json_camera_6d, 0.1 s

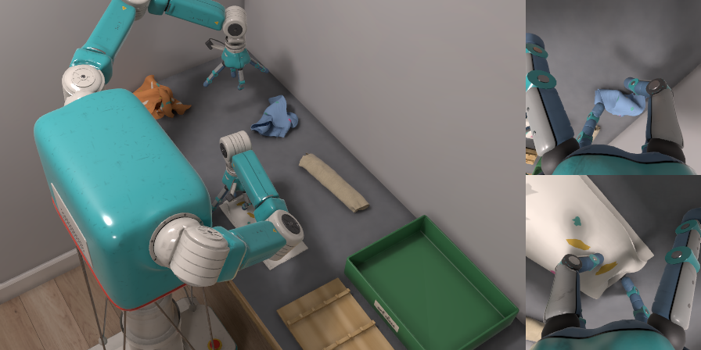R -67 72 1875, 1 69 73, -55 -60 58, 40, tips 0 -27 124, 96 0 108, 0 27 123, -93 0 111. L -79 -287 2004, 0 65 76, -34 -71 61, 44, tips 0 29 123, 96 0 108, 0 -28 123, -95 0 110. Base. Camera 1484, 2 -65 -76
{"right": {"position": [-0.067, 0.072, 1.875], "rotation": [-0.832, 0.410, -0.373, -0.554, -0.599, 0.578], "gripper": 0.040, "thumb": [0.000, -0.027, 0.124], "index": [0.096, 0.000, 0.108], "middle": [0.000, 0.027, 0.123], "ring": [-0.093, 0.000, 0.111]}, "left": {"position": [-0.079, -0.287, 2.004], "rotation": [-0.941, 0.254, -0.224, -0.338, -0.715, 0.612], "gripper": 0.044, "thumb": [0.000, 0.029, 0.123], "index": [0.096, 0.000, 0.108], "middle": [0.000, -0.028, 0.123], "ring": [-0.095, 0.000, 0.110]}, "base": [0.000, 0.000, 0.000]}

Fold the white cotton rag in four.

{"right": {"position": [-0.067, 0.074, 1.878], "rotation": [-0.833, 0.410, -0.372, -0.554, -0.599, 0.578], "gripper": 0.041, "thumb": [0.000, -0.027, 0.124], "index": [0.096, 0.000, 0.109], "middle": [0.000, 0.028, 0.124], "ring": [-0.096, 0.000, 0.108]}, "left": {"position": [-0.079, -0.287, 2.004], "rotation": [-0.941, 0.254, -0.224, -0.338, -0.715, 0.612], "gripper": 0.044, "thumb": [0.000, 0.029, 0.123], "index": [0.097, 0.000, 0.109], "middle": [0.000, -0.029, 0.123], "ring": [-0.097, 0.000, 0.108]}, "base": [0.000, 0.000, 0.000]}
